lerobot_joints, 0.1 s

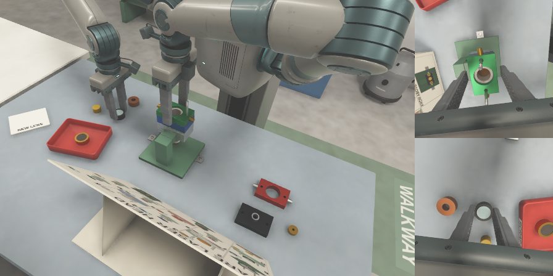R joints 123 31 -124 128 -76 62 -22, 461 -142 872, -1 0 -100, 96 29 0, 39. L joints 131 29 -108 126 -58 74 14, 420 94 1009, 0 0 -100, -96 -29 0, 72. Torso joints 578. Camera 791 497 1495, -54 -41 -73, -68 73 9
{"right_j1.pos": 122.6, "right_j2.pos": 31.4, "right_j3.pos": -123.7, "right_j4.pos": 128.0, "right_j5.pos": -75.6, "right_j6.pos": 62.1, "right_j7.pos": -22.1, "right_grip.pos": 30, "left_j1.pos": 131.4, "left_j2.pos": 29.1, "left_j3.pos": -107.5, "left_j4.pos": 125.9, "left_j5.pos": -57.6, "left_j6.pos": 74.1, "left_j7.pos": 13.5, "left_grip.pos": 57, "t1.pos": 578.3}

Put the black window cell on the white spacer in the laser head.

{"right_j1.pos": 122.5, "right_j2.pos": 31.3, "right_j3.pos": -123.7, "right_j4.pos": 128.1, "right_j5.pos": -75.7, "right_j6.pos": 62.0, "right_j7.pos": -21.9, "right_grip.pos": 22, "left_j1.pos": 131.4, "left_j2.pos": 29.2, "left_j3.pos": -107.4, "left_j4.pos": 125.9, "left_j5.pos": -57.6, "left_j6.pos": 74.2, "left_j7.pos": 13.3, "left_grip.pos": 57, "t1.pos": 578.3}
